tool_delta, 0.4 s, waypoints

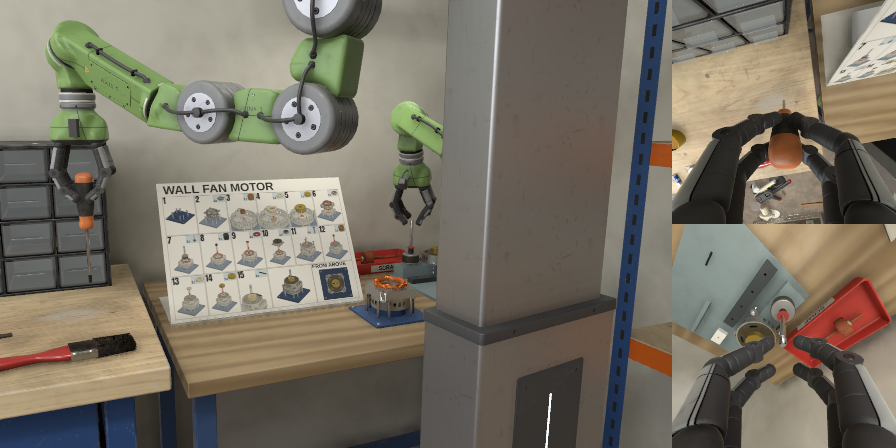R 200 265 1498, 10 96 25, -93 0 36, 20, tips 18 -18 147, 18 18 147, -18 18 147, -18 -18 146. L -452 154 1071, 0 100 0, 98 0 18, 7, tips 19 13 146, 18 -11 146, -18 -10 146, -18 12 146. Base. Camera 423, 0 19 98, 100 -1 0

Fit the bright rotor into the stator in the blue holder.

R512499542500500500499t500500500i500500500m500500500r500500501 L500500500500500500493t499491497i502518491m502517492r502479490 B500500500
